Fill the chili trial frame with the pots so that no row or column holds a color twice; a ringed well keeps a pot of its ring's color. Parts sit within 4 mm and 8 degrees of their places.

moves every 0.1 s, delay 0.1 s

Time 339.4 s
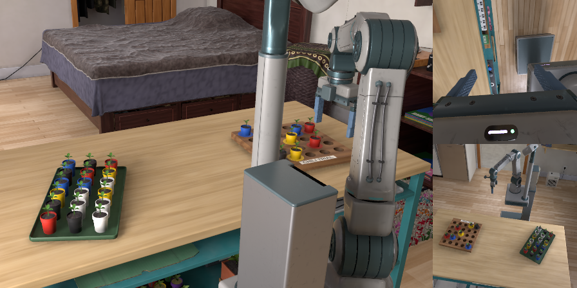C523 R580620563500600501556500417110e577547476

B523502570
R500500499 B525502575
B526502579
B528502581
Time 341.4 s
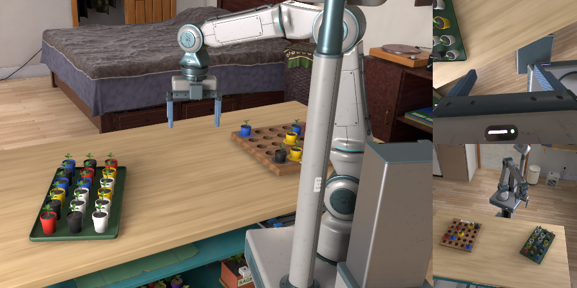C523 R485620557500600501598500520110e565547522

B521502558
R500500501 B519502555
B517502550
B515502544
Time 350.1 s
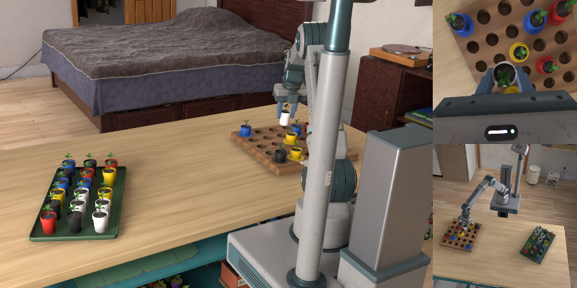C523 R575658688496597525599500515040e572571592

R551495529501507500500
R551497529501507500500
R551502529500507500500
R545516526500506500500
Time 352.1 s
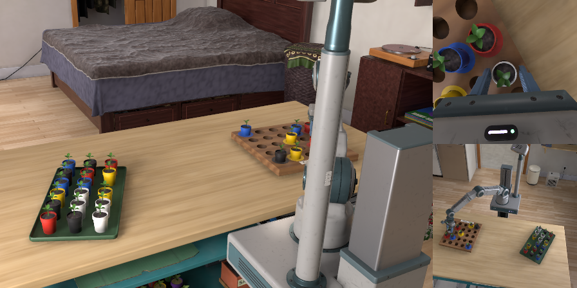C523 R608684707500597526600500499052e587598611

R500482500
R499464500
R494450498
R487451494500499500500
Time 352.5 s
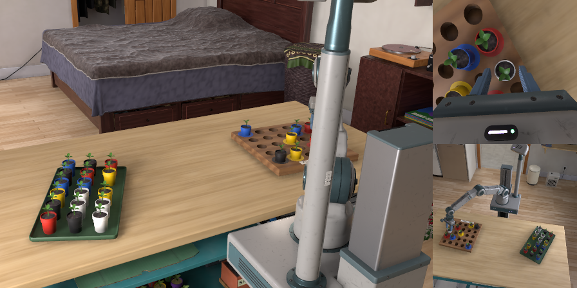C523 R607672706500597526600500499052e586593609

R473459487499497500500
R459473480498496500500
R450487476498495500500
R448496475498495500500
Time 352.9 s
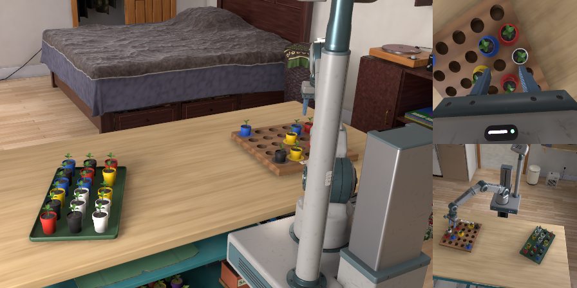C523 R593660699499597525600500504052e578580601

R448500474498495500500
R447501474498495500500
R447501474499495500500
R447501474498494500500
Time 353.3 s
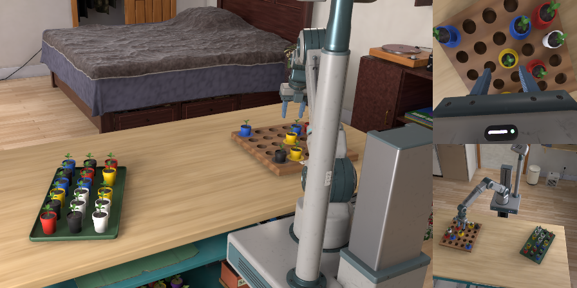C523 R574660689498597523599500510052e571573594

R448501474498494500500
R448502475498495500500
R448501474498495500500
R447501474498495500500
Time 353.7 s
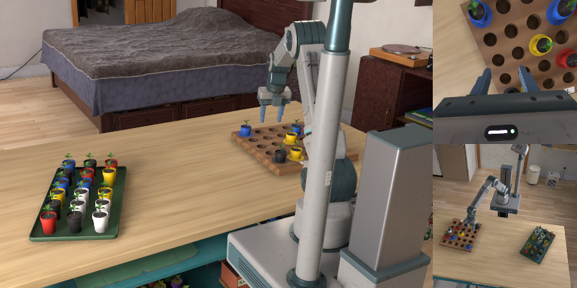C523 R550661677496598520598500519052e561566585

R448501474499495500500
R448502475499495500500
R448501475498495500500
R448501475498495500500
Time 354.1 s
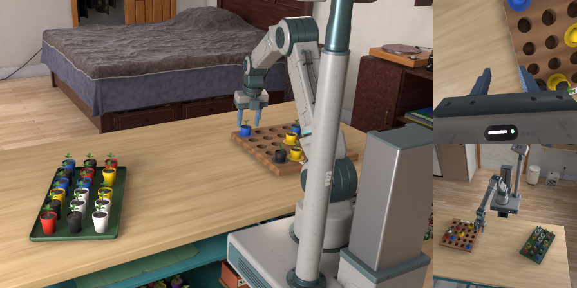C523 R529661666495598518597500526052e553564579

R448501474498494500500
R448501474499494499500
R448501474499495499500
R448501474498495500500e477502490
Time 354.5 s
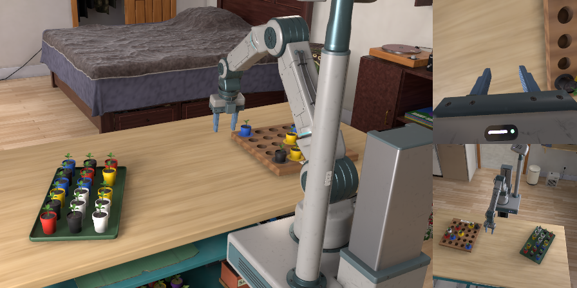C523 R507662654495599516594500533052e545563575

R449501475498495500500
R448502475499495500500
R448502475499495500500
R448502474498495499500
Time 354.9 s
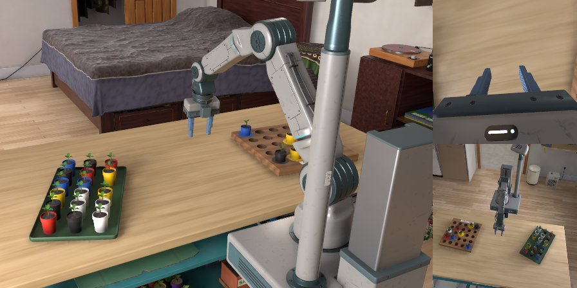C523 R486662643494599514592500540052e536565571

R448501475499495499500
R448501475499494500500
R449501475499494500500
R449501475498495500500
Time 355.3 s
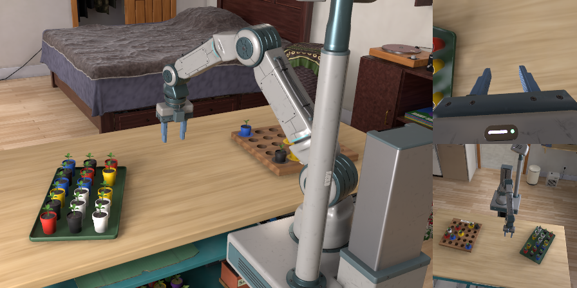C523 R465663632494599511588500547052e526569569

R448501475499495499500
R448501475499495499500
R448502475499495500500
R448503475499495500500
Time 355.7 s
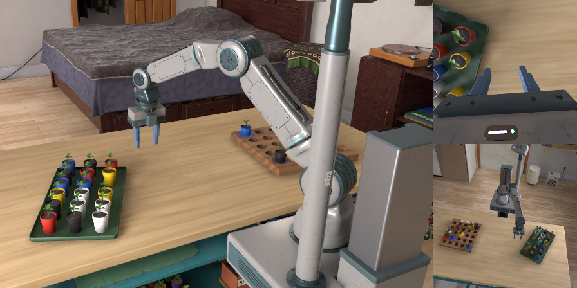C523 R443663621495599509585500553052e515577567

R449506475499495500500
R451510476499495500500
R462517482499496500500
R475521488499497500500
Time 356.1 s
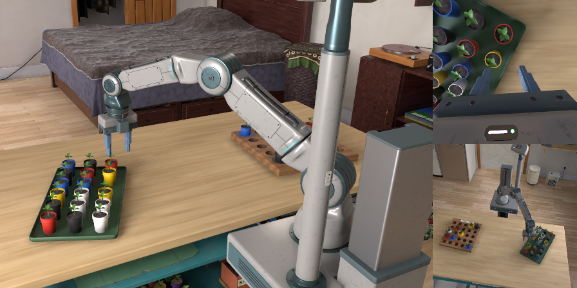C523 R424667611495600508581500559052e503589565

R489516495
hold
hold
R501499500
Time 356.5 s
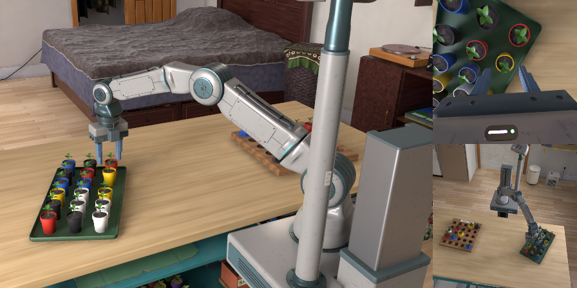C523 R421672609495600507580500560052e500593565

hold
hold
R499519500
R499536501
R499540501
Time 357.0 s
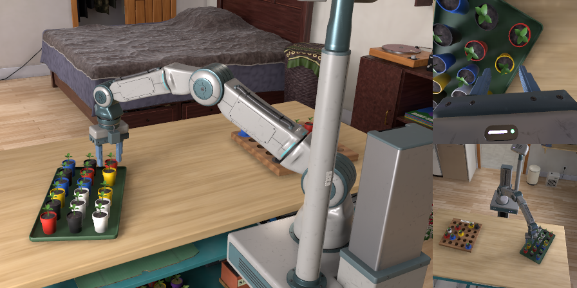C523 R421676609494600507580500560052e500594565

R500526501
R501513500
hold
hold
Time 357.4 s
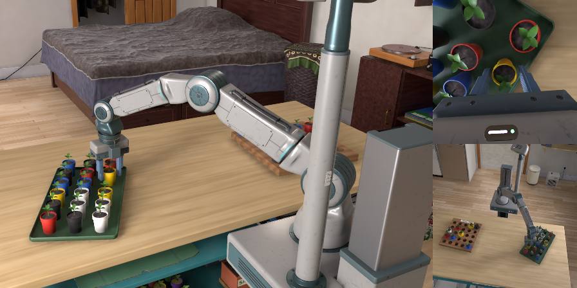C523 R421686610495600507580500560052e498598567

R500499500500500500460
R500500500500500500460
R500500500500500500460
hold
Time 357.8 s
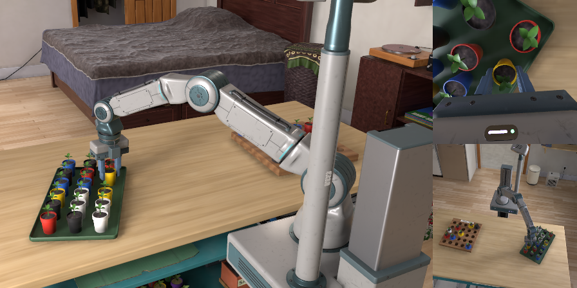C523 R421686610495600507580500560040e498598567

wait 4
R508487503500501500500
R518475507500503500500
R534473513500505500500
R546483517500506500500
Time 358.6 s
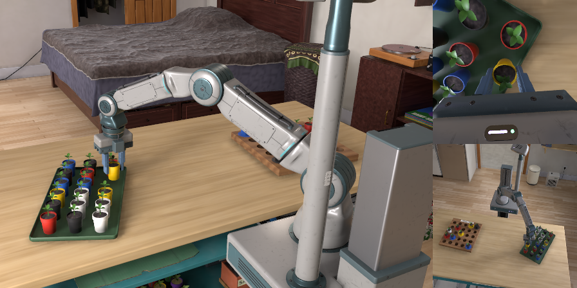C523 R428679612495600507582500557040e503590567

R552490520500506500500
R553491520500506500500
R553492521500507499500
R553493521500507499500
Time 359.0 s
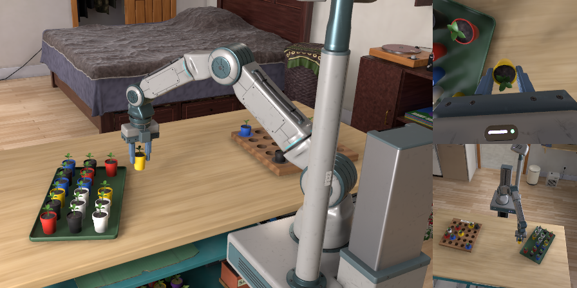C523 R449675622495600508587500549040e515578569

R553494521500507499500
R553493521500507500500
R553493521500507500500
R553493520500507500500
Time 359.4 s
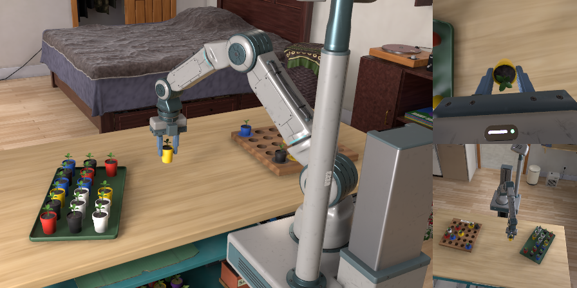C523 R471672631496600508592500540040e526570571

R553493520500507500500
R553493521500507500500
R553494521499507499500
R553494521499507499500
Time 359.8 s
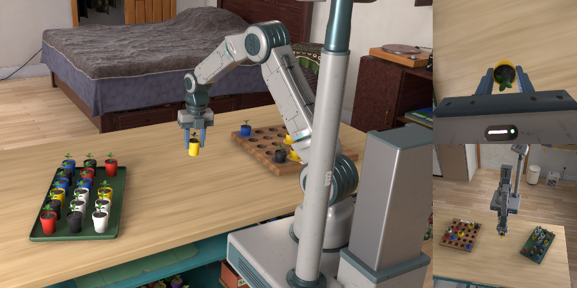C523 R493670640497600508595500530040e536565572

R553493521500507500500
R553493521500507500500
R553493521500506500500
R552494521500506500500
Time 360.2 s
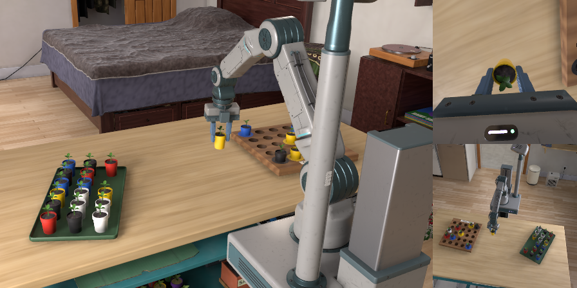C523 R514667650498600508598500521040e545563575

R553493520500507500500
R553493520500507499500
R553493521500507499500
R553494522500507500500
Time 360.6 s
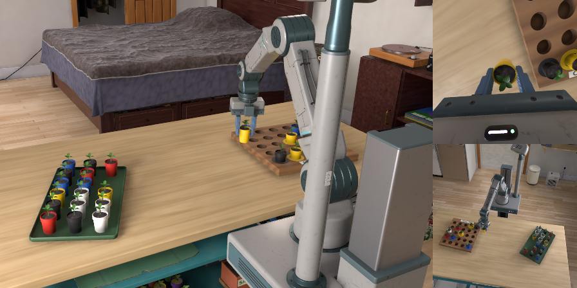C523 R536664659499600508599500511040e553563578

R553494521500507500500
R553494521501507500500
R553493521501507500500
R553493521500507500500
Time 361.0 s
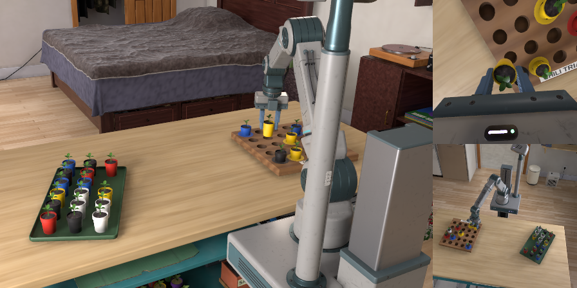C523 R558662668500600509600500501040e561565583

R553494521500507500500
R553494521500507500500
R553493521500507500500
R553493521500507500500
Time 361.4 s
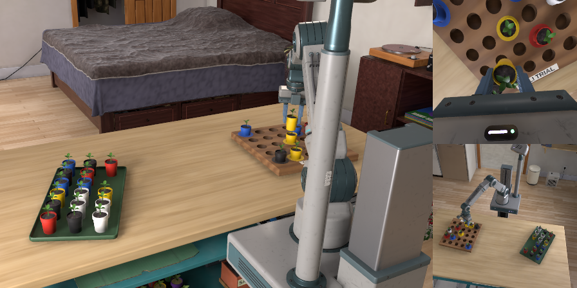C523 R580659677501600508600500491040e569569590

R553494521501507500500
R553495521501507499500
R553499521501507499500
R551506521500506500500
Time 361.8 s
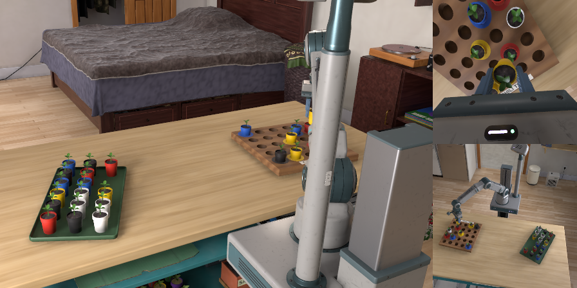C523 R601657686502600509598500481040e578577598

R542522517500505500500
R531536512500504500500
R515540506
R505535502
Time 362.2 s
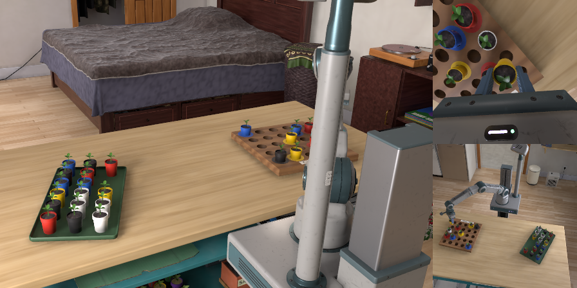C523 R615669692502600508597500476040e586589606

R500521500
hold
hold
hold
R499509500
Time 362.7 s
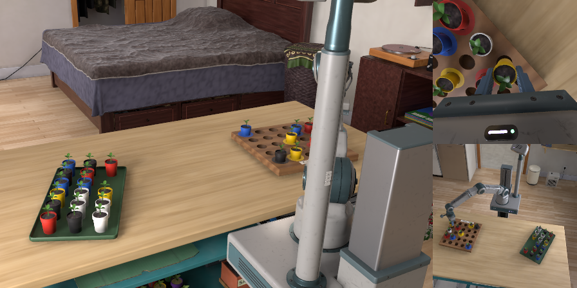C523 R615674692502600508597500476040e586591607

R498519499
R498524499
R499521500500500500512
R500513500
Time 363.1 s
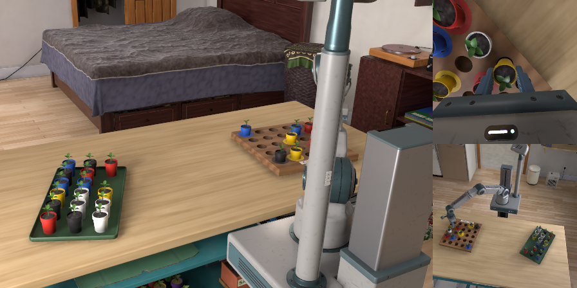C523 R614682692502600508597500476041e586593609

hold
hold
hold
hold
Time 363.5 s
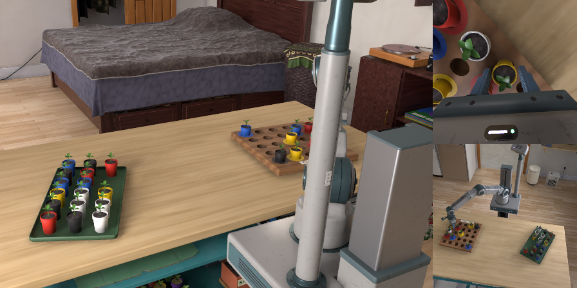C523 R614684692502600508597500476052e586594609

R500482500
R499463500
R494448497501499500500
R485449493500498500500
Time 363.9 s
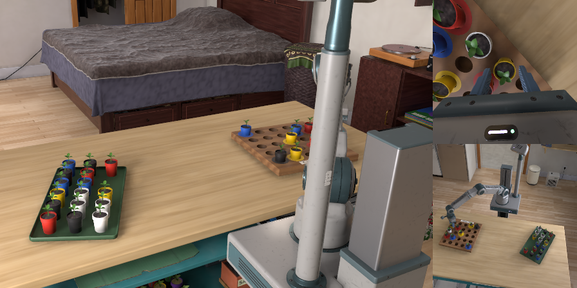C523 R614674692502600509597500476052e585589606

R470461486500495500500
R456476480500493500500
R447490477500492500500
R446497476500491500500
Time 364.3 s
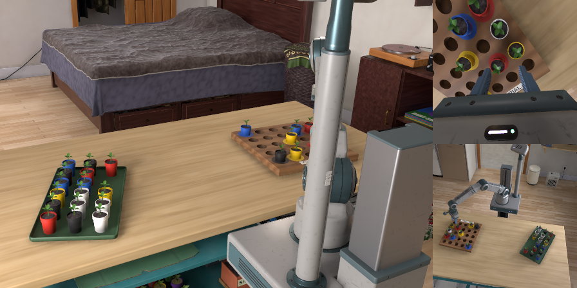C523 R600660685502600510599500483052e577575596

R446501476500491500500
R446502475501491500500
R445502475501491500500
R445502475500491500500
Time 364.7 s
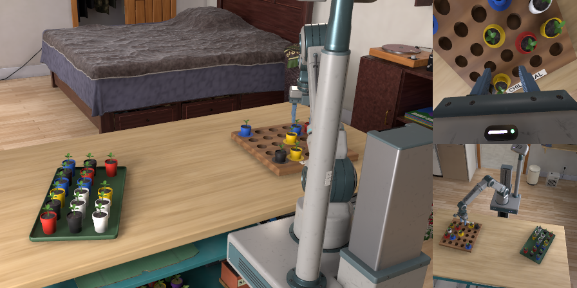C523 R578661674500599511600500496052e568566587

R446502476500491500500
R445502476500492500500
R446502475500492500500
R446502475500491500500
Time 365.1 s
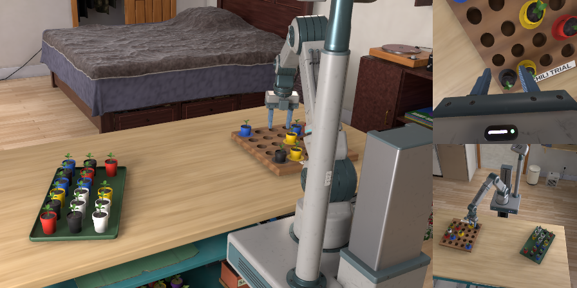C523 R559662665499599511600500507052e563562580

R446502476501491500500
R446502476501491500500
R446502476500491500500
R446502475500491501500
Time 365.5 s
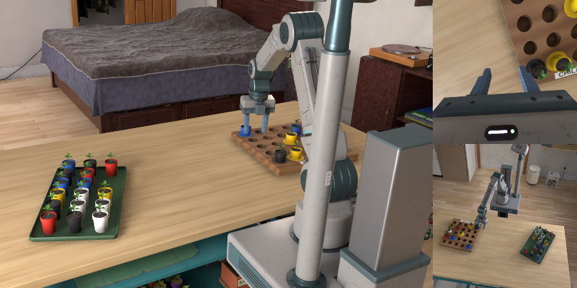C523 R534662653498599513598499521052e554559572

R445503476500491501500
R446502476501492500500
R446502476501491500500
R446502475500491500500
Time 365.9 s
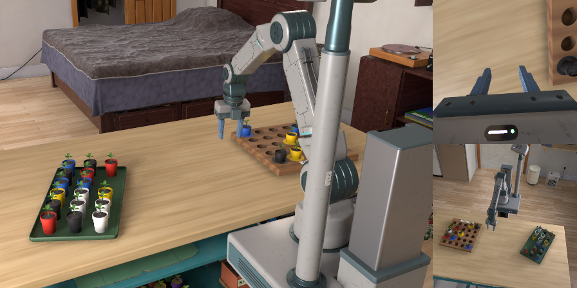C523 R511664643496599513594500533052e547559568

R446502475500491501500
R445503476500491501500
R446502476501491501500
R446502476501491500500
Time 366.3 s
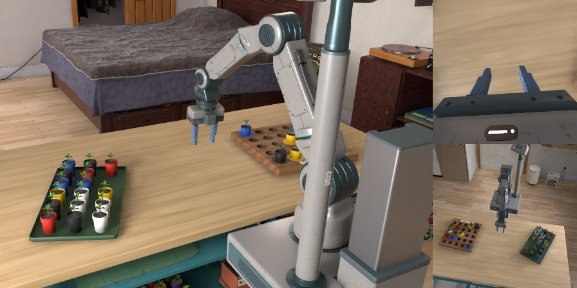C523 R489665632494599512589500545052e539561566

R446502476501492500500
R446503476500492500500
R446502476500491501500
R445502475500491501500e473513494
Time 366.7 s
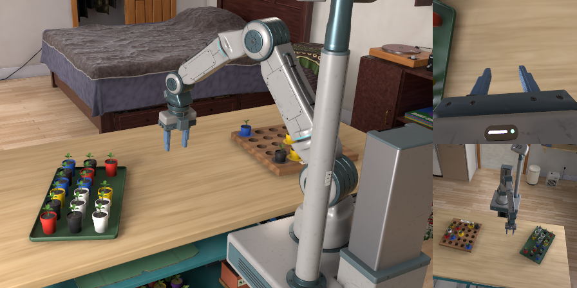C523 R467665621492599512583500555052e529565564

R445502475501491501500
R445503476501491501500
R446502476501491501500
R446502476500491501500
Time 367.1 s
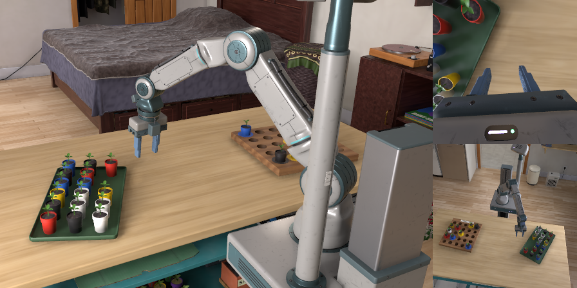C523 R444666610490599512575500566052e517572561

R446502476500491501500
R446503476501491501500
R446504476501492501500
R447506476500492501500
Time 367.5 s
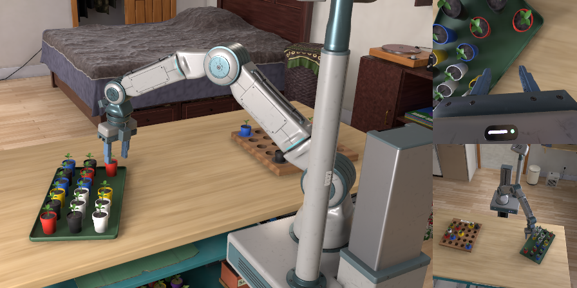C523 R422667600488599511566500575052e505583559

R456510481500493501500
R467513486500494501500
R482509492
hold
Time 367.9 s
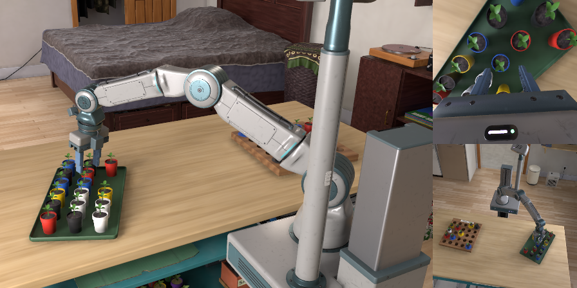C523 R406672592486599510559500581052e495596558

hold
hold
hold
hold
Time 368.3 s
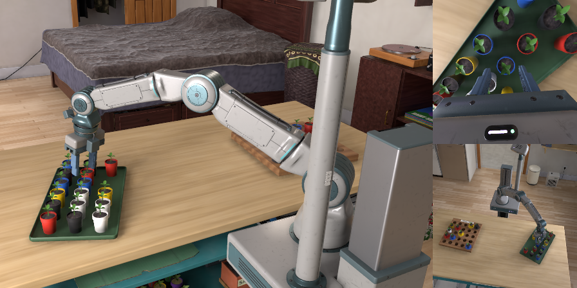C523 R405672591486598510559500581052e495596558

R501499501
hold
hold
hold
R500518501
